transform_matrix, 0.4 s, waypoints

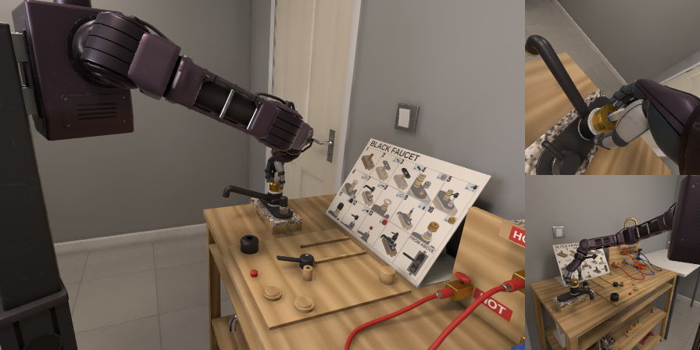R 565 -34 130, 0 0 -100, 20 98 0, 56, tips 12 5 104, 18 74 105, 3 74 106, -11 74 102, -23 76 91. Base. Camera -127 -720 474, 64 70 -31, 74 -67 3
matrix: -0.980 0.199 0.002 0.565 0.199 0.980 -0.004 -0.034 -0.003 -0.004 -1.000 0.130; gripper: 0.056; thumb: 0.012 0.005 0.104; index: 0.018 0.074 0.105; middle: 0.003 0.074 0.106; ring: -0.011 0.074 0.102; little: -0.023 0.076 0.091
base: 0.000 0.000 0.000

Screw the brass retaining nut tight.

matrix: -0.980 0.200 0.001 0.565 0.200 0.980 -0.005 -0.034 -0.002 -0.004 -1.000 0.130; gripper: 0.033; thumb: 0.012 0.017 0.104; index: 0.018 0.063 0.105; middle: 0.003 0.062 0.106; ring: -0.011 0.062 0.102; little: -0.023 0.063 0.091
